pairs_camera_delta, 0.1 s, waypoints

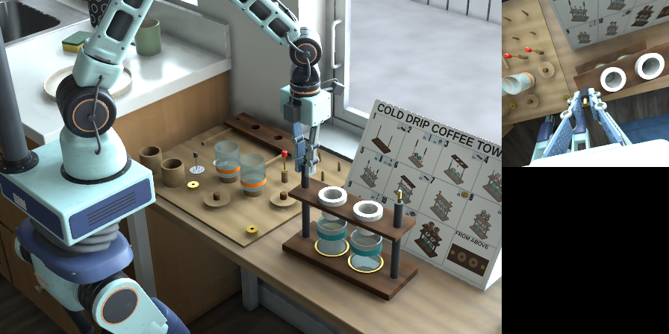R 120 -5 1758, 4 85 53, 69 36 -63, 17. Base. Camera 1881, -4 -85 -53

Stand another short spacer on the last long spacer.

position x=+0 y=+4 z=+3 rotation rx=+0.3 ry=+0.0 rz=-0.3 grip=-9 | base forward=+0 left=+0 turn_left=+0.0
